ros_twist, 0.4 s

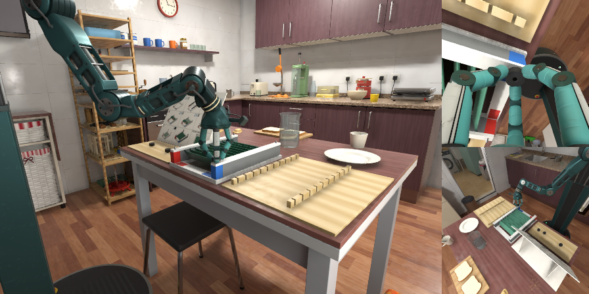R 408 -347 88, -1 1 -100, -99 12 1, 22, tips 0 -20 152, 17 10 152, -17 10 153. Base. Camera -55 -935 322, 61 75 -26, 77 -64 -2

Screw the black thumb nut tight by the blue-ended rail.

twist: {linear: {x: -0.001, y: 0.002, z: -0.001}, angular: {x: -0.01, y: 0.00, z: -0.07}}
gripper: {position: 0.027}
thumb: {thumb_x: 0.000, thumb_y: -0.020, thumb_z: 0.005}
index: {index_x: 0.029, index_y: 0.016, index_z: 0.011}
middle: {middle_x: -0.026, middle_y: 0.016, middle_z: 0.011}
cmd_vel: {linear: {x: 0.000, y: 0.000}, angular: {z: 0.000}}
